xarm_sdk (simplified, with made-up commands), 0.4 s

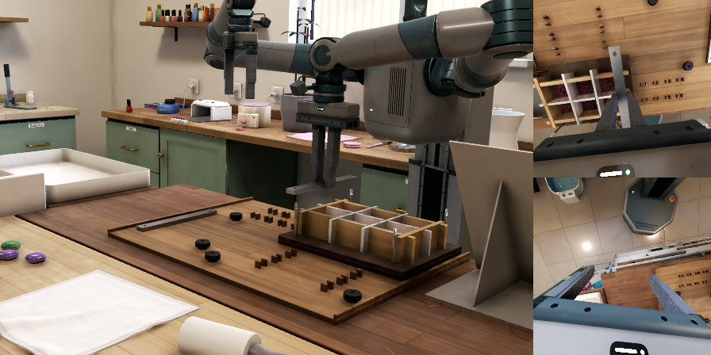R 467 -231 274, 0 0 -100, 0 100 0, 128. L 522 308 136, 1 0 -100, 34 -94 0, 21. Base. Camera 1249 1432 425, -46 -87 -21, -89 46 3
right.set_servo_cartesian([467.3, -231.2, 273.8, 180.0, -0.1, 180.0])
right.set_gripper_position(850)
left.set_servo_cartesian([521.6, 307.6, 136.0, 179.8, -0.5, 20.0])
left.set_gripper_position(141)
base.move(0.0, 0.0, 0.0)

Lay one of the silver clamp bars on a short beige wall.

right.set_servo_cartesian([467.9, -231.6, 273.5, 180.0, -0.1, 180.0])
left.set_servo_cartesian([506.1, 317.0, 125.3, 180.1, -0.1, 19.5])
left.set_gripper_position(2)
